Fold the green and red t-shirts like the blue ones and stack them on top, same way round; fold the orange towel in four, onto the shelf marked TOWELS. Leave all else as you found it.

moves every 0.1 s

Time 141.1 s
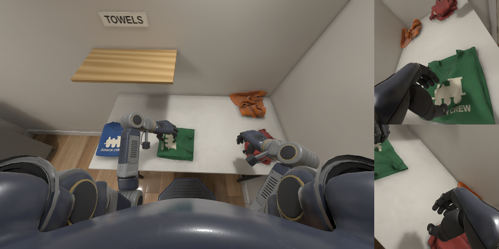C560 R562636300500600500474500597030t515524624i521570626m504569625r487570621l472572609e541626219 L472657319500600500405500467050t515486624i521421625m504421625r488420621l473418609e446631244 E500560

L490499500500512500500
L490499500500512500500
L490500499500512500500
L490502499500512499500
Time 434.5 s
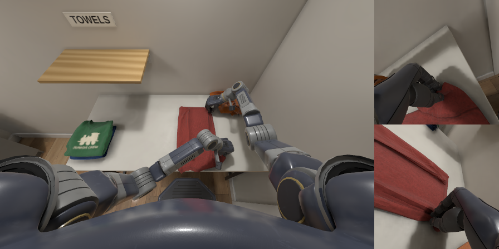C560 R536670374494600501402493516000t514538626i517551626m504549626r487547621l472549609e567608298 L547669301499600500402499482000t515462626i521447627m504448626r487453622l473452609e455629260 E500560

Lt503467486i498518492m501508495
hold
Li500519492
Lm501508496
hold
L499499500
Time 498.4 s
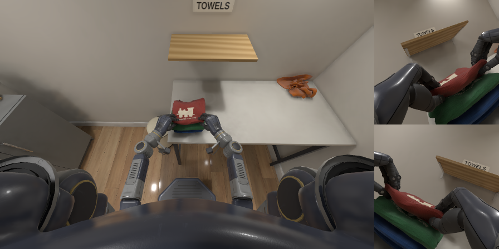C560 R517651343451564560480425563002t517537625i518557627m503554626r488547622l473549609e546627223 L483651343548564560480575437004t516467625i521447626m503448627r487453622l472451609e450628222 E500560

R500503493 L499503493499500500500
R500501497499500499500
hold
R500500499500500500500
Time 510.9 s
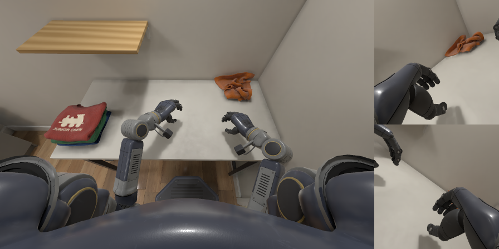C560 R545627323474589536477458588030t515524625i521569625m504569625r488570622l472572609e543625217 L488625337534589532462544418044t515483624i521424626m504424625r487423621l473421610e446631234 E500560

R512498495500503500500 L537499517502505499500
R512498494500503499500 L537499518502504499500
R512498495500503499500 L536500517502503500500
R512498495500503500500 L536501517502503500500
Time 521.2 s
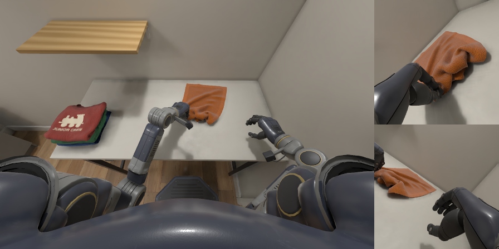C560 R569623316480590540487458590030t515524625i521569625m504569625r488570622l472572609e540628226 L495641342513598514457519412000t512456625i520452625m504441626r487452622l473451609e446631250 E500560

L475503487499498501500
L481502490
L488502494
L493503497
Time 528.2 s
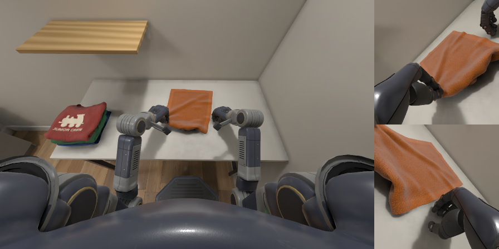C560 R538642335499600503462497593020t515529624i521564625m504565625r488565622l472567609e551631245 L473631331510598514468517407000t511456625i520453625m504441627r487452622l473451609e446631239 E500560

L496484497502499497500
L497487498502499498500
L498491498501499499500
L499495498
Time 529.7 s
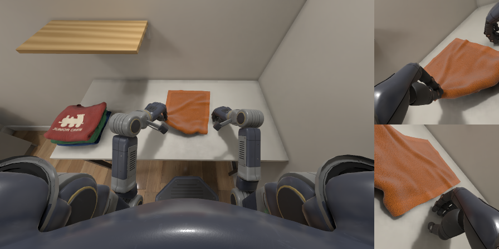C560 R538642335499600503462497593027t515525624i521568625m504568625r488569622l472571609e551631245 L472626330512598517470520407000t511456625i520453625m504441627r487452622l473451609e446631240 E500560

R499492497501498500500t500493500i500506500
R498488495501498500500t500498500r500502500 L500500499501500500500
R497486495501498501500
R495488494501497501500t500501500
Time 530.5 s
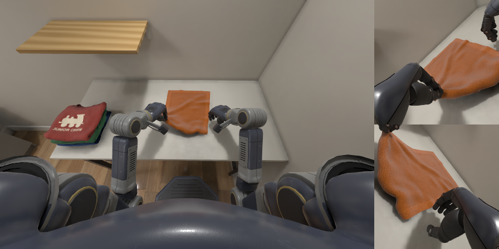C560 R533635331498600505455495589035t515521624i521572625m504572625r488572622l472575609e551631246 L472626330512598518470521407000t511456625i520453625m504441627r487452622l473451609e446631240 E500560

R484496492500496500500
R483497492500496500500
R483498493500496500500
R484498493500496500500
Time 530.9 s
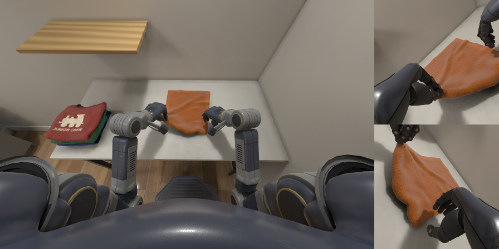C560 R525634328498600504449495586035t515521624i521572625m504572625r488572622l472575609e552631245 L472626330512598518470521407000t511456625i520453625m504441627r487452622l473451609e446631240 E500560

R485498494500496500500
R488499495500497500500
R491501497500498501500
R494504498
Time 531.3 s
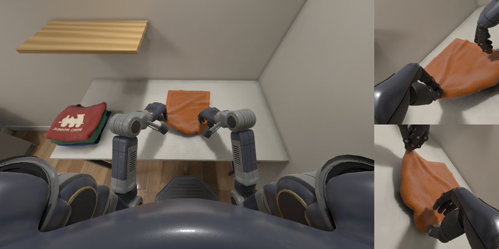C560 R520634326497600504446495584035t515521624i521572625m504572625r488572622l472575609e552631245 L472626330512598518470521407000t511456625i520453625m504441627r487452622l473451609e446631240 E500560

R496509498500499500500
R496513498
R497515499
R498515499
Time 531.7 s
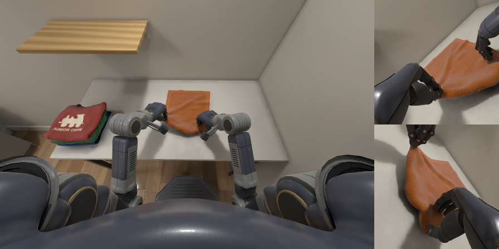C560 R519640326497600504445495583035t515521624i521572625m504572625r488572622l472575609e553631242 L472626330512598518470521407000t511456625i520453625m504441627r487452622l473451609e446631240 E500560

R499511499
R500506499
R500503499
R500503499
hold
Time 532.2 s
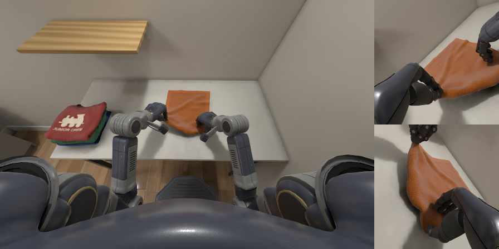C560 R519641326497600504445495583035t515522624i521572625m504571625r488572622l472575609e553631240 L472626330512598518470521407000t511456625i520453625m504441627r487452622l473451609e446631240 E500560

hold
R501503498t500503500i500496500m500496500r500496500l500496500
Rt500504500m500495500r500495500l500495500
R501502497i500495500m500495500r500495500l500495500
Rt500504500i500495500m500495500r500495500l500495500
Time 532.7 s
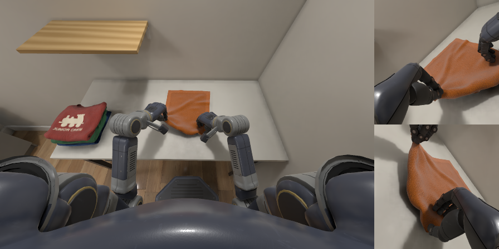C560 R519641326497600504445495583028t514524624i521568625m504567625r488567622l472570609e553631240 L472626330512598518470521407000t511456625i520453625m504441627r487452622l473451609e446631240 E500560

R501502498t501504500i500495500m500495500r500495500l500495500
R502502498i500495500m500495500r500495500l500495500
R502503497t501504500i500495500m500495500r500495500l501495500
Rt500504500i500495500m500495500r500495500l501495500
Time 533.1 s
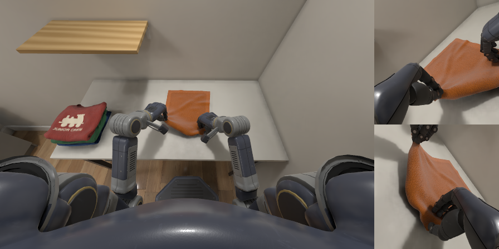C560 R519641325497600505445495583019t515527624i521563626m504561625r488561622l472563609e553631239 L472626330513598518470521407000t511456625i520453625m504441627r487452622l473451609e446631240 E500560

R502502497t500504500i500494500m500495500r500495500l500495500
Rt500504501i500494500m500495500r500495500l500495500
R502503497t500504500i500493499m500494499r500494500l500495500
Rt500505500i500493499m500494499r500494500l500495500
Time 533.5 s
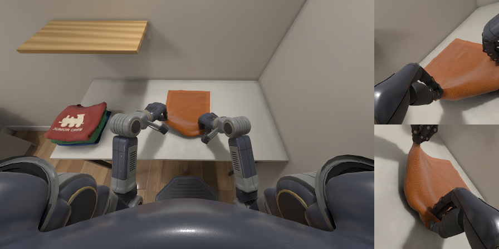C560 R519641325497600505445494583010t515531625i521558626m504556625r487554622l472557609e553631238 L472626330513598518470521407000t511456625i520453625m504441627r487452622l473451609e446631240 E500560

Rt500507500i500493500m500494500r500494500l500495500
Ri500493500m500495500r500494500l500495500 Lt507470486
Rt500502499i500492498m500494499l500495500
Rt500506498m500497498l500496500
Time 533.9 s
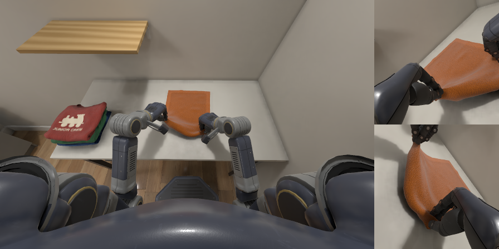C560 R519641325497600505445494583006t515531625i522553626m504552627r487548622l472551609e553631238 L472626330513598518470521407000t511456625i520453625m504441627r487452622l473451609e446631240 E500560

Rt501517495i499489496m501494497
Rt503528490i498484494m501492496
Rt504534486i497481492m501490495
hold
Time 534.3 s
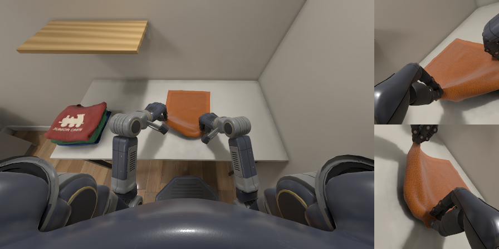C560 R520641325497600505445494583003t515534625i523552626m504552626r487548622l472549609e553631238 L472626330513598518470521407000t511456625i520453625m504441627r487452622l473451609e446631240 E500560

hold
Rt503533486
hold
Rm501489495
hold
Ri495482492
hold
R501502498 L499499499
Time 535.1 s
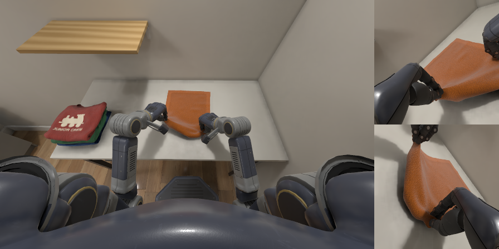C560 R519641325497600505445494583002t514535625i520552626m505553627r487548622l472549609e553631238 L472626330513598518470521407000t511456625i520453625m504441627r487452622l473451609e446631240 E500560

R501500499500501500500
R502496499501502501500 L499498499501500499500
R502491499502502502500 L499496498502500499500
R502486499503502503500 L498495497502500499500
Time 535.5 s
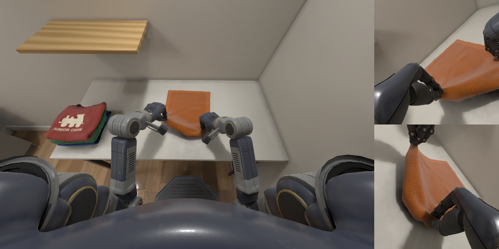C560 R520639324495600507447492584002t514535625i519552626m505552627r487548622l472549609e553631237 L471625330514597519470523407000t511456625i520453625m504441627r487452622l473451609e446631239 E500560

R502483499503503503500 L497495497503500499500
R502483499503503503500 L497495497503500499500
R501484500503503503500 L497496497503500499500
R501485500504503504500 L498495497503500499500
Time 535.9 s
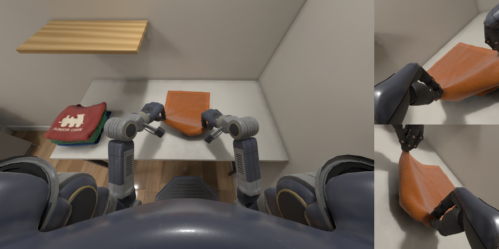C560 R520632325490599512451485586002t514535625i519552626m505553627r487548622l472549609e553631237 L470623329515596524470527408000t511456625i520453625m504441627r487452622l473451609e446631236 E500560

R502486499504503504500 L498495496503500499500
R502487499504503503500 L498495496503500499500
R502487499504502503500 L497495497503500499500
R502488499504501503500 L497495497502500499500
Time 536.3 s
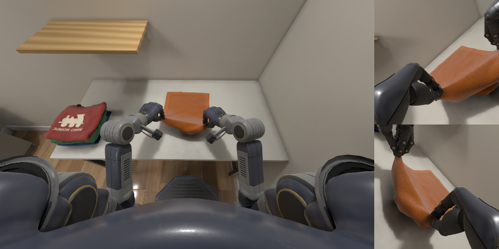C560 R521626325485597518456477587002t513535625i519552626m505553627r487548622l472549609e553631236 L469621328517595528471531410000t511455625i520453625m504441627r487452622l473451609e446630233 E500560

R502489499504502503500 L497496497502500498500
R502489499504502504500 L497496497503500498500
R503489500505502504500 L497495496503500499500
R503490500505502503500 L497495496503500499500
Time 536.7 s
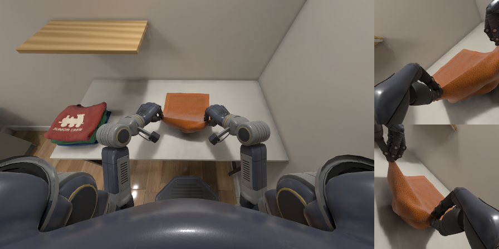C560 R521621325481595525460469586002t513535625i519552626m505553627r487548622l472549609e553630234 L468619327519593531471536411000t511455624i520453625m504441627r487452622l473451609e447630230 E500560

R503491500504502503500 L497495497503500499500
R503491500504502503500 L497495497503500498500
R503491500505502503500 L496495497
R503493499504501503500 L496495497502500499500
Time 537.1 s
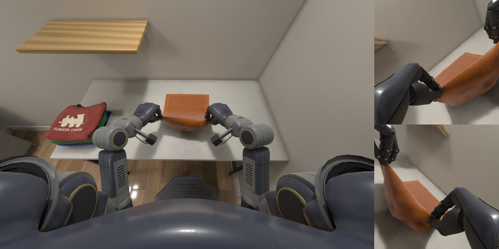C560 R522617326477592531463462585002t513536625i519552626m505553627r487548622l472549609e553630231 L467617326522591534472539412000t511455624i520453625m504440627r487452622l473451609e448629227 E500560

R504494499504501503500 L496496497503500499500
R504495500503502502500 L497497497
R503497500502501501500 L497498498501500500500
hold
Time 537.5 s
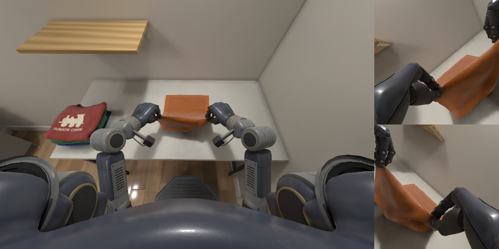C560 R522616326474590535465458584002t513536625i519553626m505553627r487548622l472549609e552629228 L467616326523590536472542414000t511455624i520453625m504440627r487452622l473451609e448629225 E500560

hold
R503500499500501500500
hold
hold
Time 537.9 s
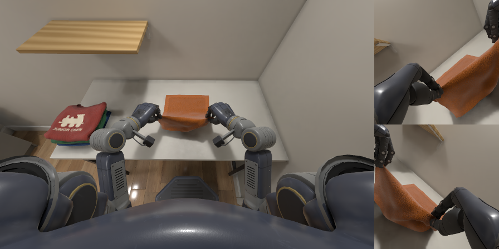C560 R522616326474590535466458584002t513536625i519553626m505553627r487548622l472549609e552629228 L467616326523590536472542414000t511455624i520453625m504440628r487452622l473451609e448629225 E500560

hold
hold
hold
hold
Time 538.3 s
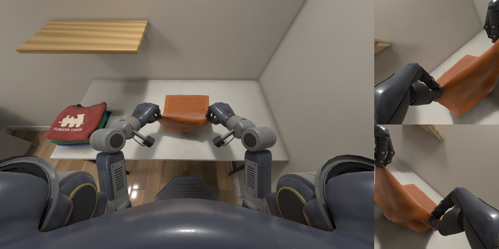C560 R522616326474590535466458584002t513536625i519553626m505553627r487548622l472549609e552629228 L467616326523590536472542414000t511455624i520453625m504440628r487452622l473451609e448629225 E500560

hold
hold
hold
hold
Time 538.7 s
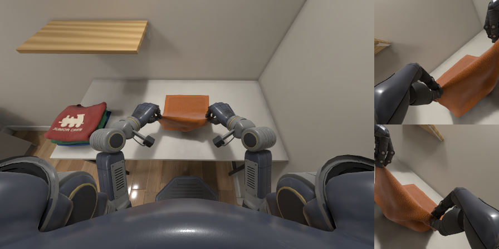C560 R522616326474590535466458584002t513536625i519553626m505553627r487548622l472549609e552629228 L467616326523590536472542414000t511455624i520453625m504440628r487452622l473451609e448629225 E500560

hold
R502496499 L498496499
R501493499 L500492499
R501490499 L501489499
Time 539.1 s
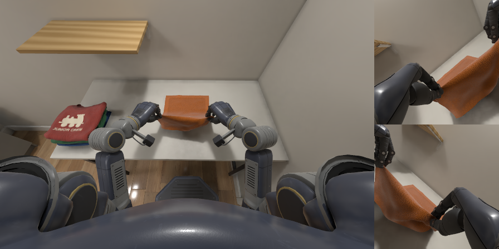C560 R522614326474590535466458584002t513536625i519553626m505553627r487548622l472549609e552629229 L467614326523590536472542414000t511455624i520453625m504440628r487452622l473451609e448629227 E500560

R501488498 L501488498
R501489498 L501489498
R501491499 L501491499
R500494499 L501495499
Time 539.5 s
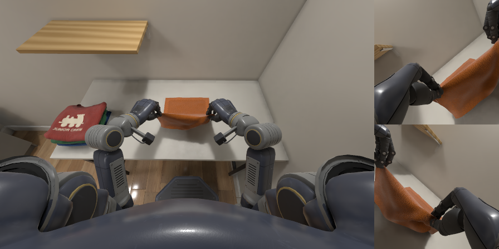C560 R522610326474590535466458584002t513536625i519552626m505553627r487548622l472549609e552630234 L468610325523590537472542414000t511455624i520453625m504440627r487452622l473451609e447630231 E500560

hold
L500499499
hold
hold
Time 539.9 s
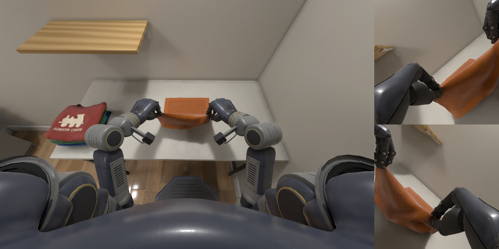C560 R522609326474590535466458584002t513536625i519552626m505553627r487548622l472549609e552630234 L468610325523590537472542414000t511455624i520453625m504440627r487452622l473451609e447630232 E500560

B496501500
B484503499
B469506499
B456508498
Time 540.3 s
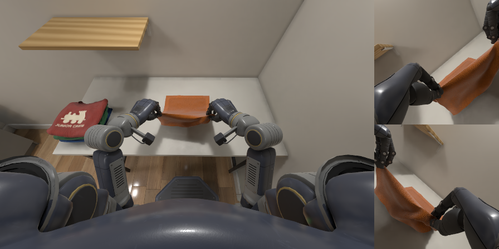C561 R522610324474590534466458584002t513536625i519552626m505553627r487548622l472549609e552630234 L468610324523591536472541413000t511455624i520453625m504440627r487452622l473451609e447630232 E500560

B447510498
B444510497
B446510498
B453508498
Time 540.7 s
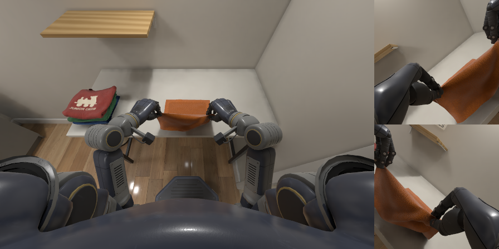C560 R522609326474590535466458584002t513536625i519552626m505553627r487548622l472549609e552631235 L468609325523590537472542414000t511455624i520453625m504440627r487452622l473451609e447630233 E500560

B464506499
B478504499
hold
hold
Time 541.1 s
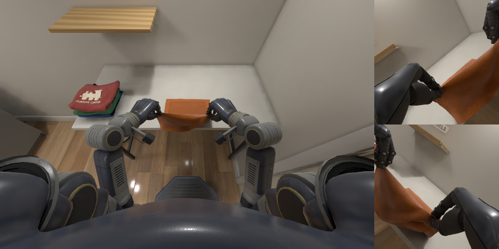C560 R522609326474590535466458584002t513536625i519552626m505553627r487548622l472549609e552631236 L468609326523590537472542414000t511455624i520453625m504440627r487452622l473451609e447630233 E500560

hold
hold
hold
hold
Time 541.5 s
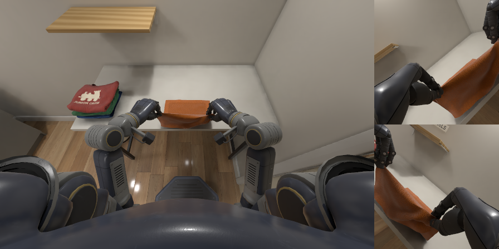C560 R522610326474590535466458584002t513536625i519552626m505553627r487548622l472549609e552630234 L468610325523590536472542414000t511455624i520453625m504440627r487452622l473451609e447630232 E500560

hold
hold
R501500500
hold
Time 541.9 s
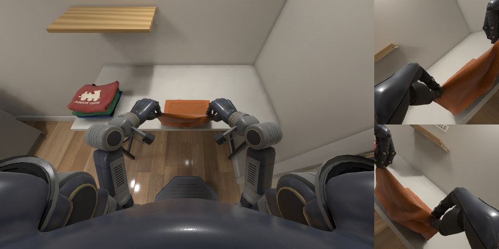C560 R522610326474590535466458584002t513536625i519552626m505553627r487548622l472549609e552630234 L468610325523590536472542414000t511455624i520453625m504440627r487452622l473451609e447630232 E500560

R500499499
hold
hold
hold
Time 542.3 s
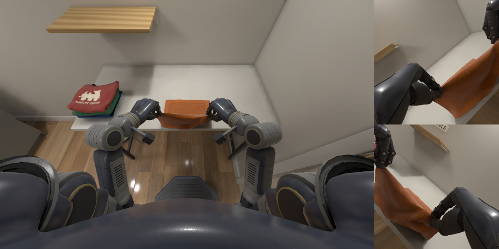C560 R522610326474590535466458584002t513536625i519552626m505553627r487548622l472549609e552630235 L468610325523590536472542414000t511455624i520453625m504440627r487452622l473451609e447630232 E500560

hold
hold
hold
hold
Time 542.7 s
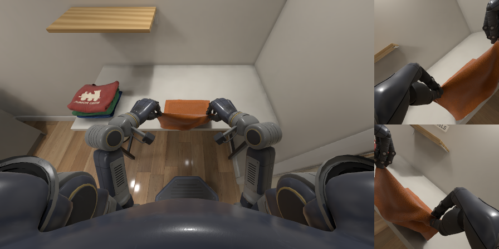C560 R522610326474590535466458584002t513536625i519552626m505553627r487548622l472549609e552630235 L468610325523590536472542414000t511455624i520453625m504440627r487452622l473451609e447630232 E500560

hold
hold
hold
hold
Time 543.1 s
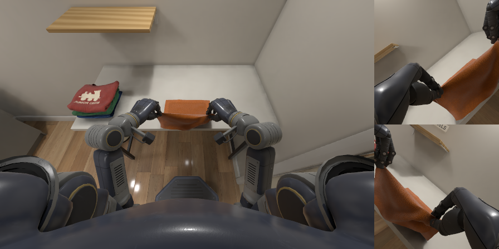C560 R522610326474590535466458584002t513536625i519552626m505553627r487548622l472549609e552630235 L468610325523590536472542414000t511455624i520453625m504440627r487452622l473451609e447630232 E500560

hold
R500501497 L500501498
R500502496 L500502496
R500504494500501500500 L500504494500499500500
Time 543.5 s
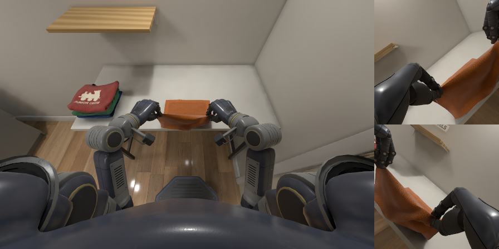C560 R522610325474590535466458584002t513536625i519552626m505553627r487548622l472549609e552630233 L468610324523590536472542414000t511455624i520453625m504440627r487452622l473451609e447630231 E500560

R501507493 L500507493
R501509492500502500500 L500509491500499500500
R501511492501502500500 L500510491501499500500
R500511491501502500500 L500511491501498500500
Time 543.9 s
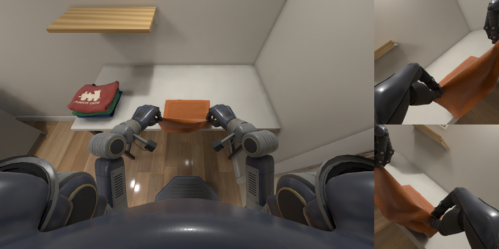C560 R522615322475590536468458585002t513536625i519552626m505553627r487548622l472549609e553628224 L468615321522590537474542413000t511455624i520453625m504440627r487452622l473451609e448627221 E500560

R500512491500502500500 L500512491
R500512493500502500500 L500512492500499500500
R500512494500502500500 L500512494500498500500
R500512494502501500500 L501512494501499500500
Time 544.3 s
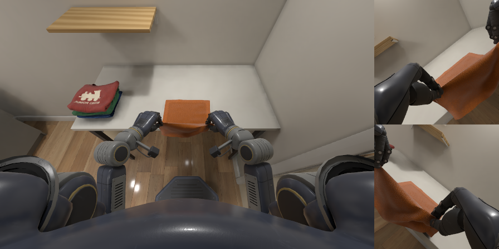C560 R522620319476590537471458586002t513536625i519552626m505553627r487548622l472549609e554624214 L469620319521590538476542413000t511455624i520453625m504440627r487452622l473451609e448623211 E500560

R501513494503501501500 L500513494503500499500
R501514494503501501500 L500513494504500499500
R500514494504500501500 L499514494504499499500
R500514495504500501500 L499515495503499499500
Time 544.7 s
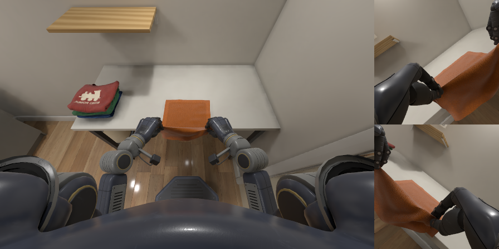C560 R522626317475588541472453583002t513536625i519552626m505554627r487548622l472549609e556618204 L469626316522588543477547415000t511455624i520453625m504440628r487452622l473451609e447617200 E500560

R501514495504500501500 L500514496504500499500
R500513496504500502500 L500513497504500499500
R500513497503500502500 L500513497504500499500
R501512500503500501500 L499512499503500499500
